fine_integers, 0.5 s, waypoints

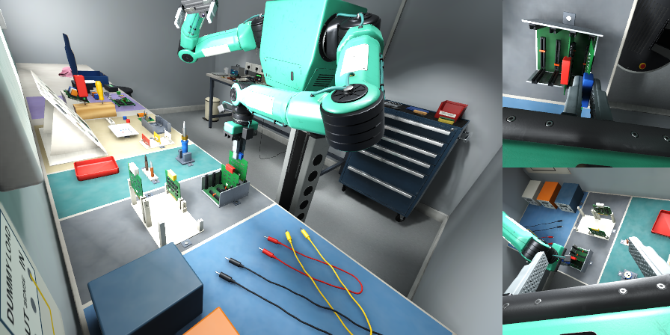R 445 -125 534, 45 62 -64, 67 -71 -23, 110. L 370 132 147, 1 0 -100, -98 -20 -1, 11. Camera 732 740 505, -50 -71 -49, -85 51 13
44527,-12497,53360,-23419,-7872,-9355,11000,36972,13157,14740,-24249,19886,-75,1105

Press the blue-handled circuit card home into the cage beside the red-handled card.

44517,-12521,53360,-23418,-7878,-9367,11000,36973,13334,10995,-24258,19876,-80,0
